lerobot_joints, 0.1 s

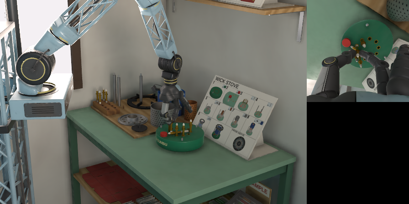R joints 1 41 22 117 -32 24 -4, 619 183 929, 4 5 -100, 65 76 6, 6, tips 0 -17 175, 30 118 163, 0 13 177, -30 118 162. Torso joints 610. Base. Camera 386 -1726 1717, 7 94 -34, 100 -8 1
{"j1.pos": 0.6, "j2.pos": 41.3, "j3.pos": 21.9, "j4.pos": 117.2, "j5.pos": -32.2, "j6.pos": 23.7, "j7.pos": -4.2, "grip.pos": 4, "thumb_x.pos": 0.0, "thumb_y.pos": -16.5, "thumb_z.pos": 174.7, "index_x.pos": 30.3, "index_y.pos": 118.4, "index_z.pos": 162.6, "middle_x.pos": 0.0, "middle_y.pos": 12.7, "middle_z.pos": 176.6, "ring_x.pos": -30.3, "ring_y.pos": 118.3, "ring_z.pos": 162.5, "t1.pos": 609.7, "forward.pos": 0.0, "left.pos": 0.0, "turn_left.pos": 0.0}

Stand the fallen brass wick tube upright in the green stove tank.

{"j1.pos": 3.8, "j2.pos": 38.1, "j3.pos": 25.8, "j4.pos": 117.0, "j5.pos": -29.6, "j6.pos": 28.2, "j7.pos": -7.4, "grip.pos": 0, "thumb_x.pos": 0.0, "thumb_y.pos": -11.7, "thumb_z.pos": 173.6, "index_x.pos": 30.3, "index_y.pos": 113.8, "index_z.pos": 166.2, "middle_x.pos": 0.0, "middle_y.pos": 5.3, "middle_z.pos": 174.1, "ring_x.pos": -30.3, "ring_y.pos": 111.3, "ring_z.pos": 167.9, "t1.pos": 609.7, "forward.pos": 0.0, "left.pos": 0.0, "turn_left.pos": 0.0}
